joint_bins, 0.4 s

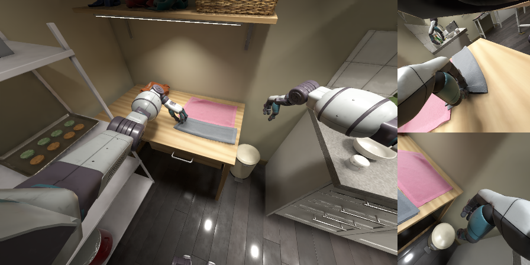R joints 89 48 -83 84 63 -50 29, 850 -273 974, -1 0 -100, 97 23 -1, 37, tips 21 30 153, 30 87 155, 6 87 154. L joints 71 20 -17 28 74 -97 -105, 818 293 843, -2 -23 -97, 9 97 -23, 2, tips 21 -48 151, 30 -71 153, 6 -71 152. Torso joints 531. Base. Head 12 48. Camera 151 16 1506, 66 14 -74, 21 -98 0

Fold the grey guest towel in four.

128 128 128 128 128 128 128 79 128 128 128 128 128 128 128 128 128 129 127 130 124 130 128 125 0 129 127 128 128 130 128 128 129 128 128 128 128 128 128 128
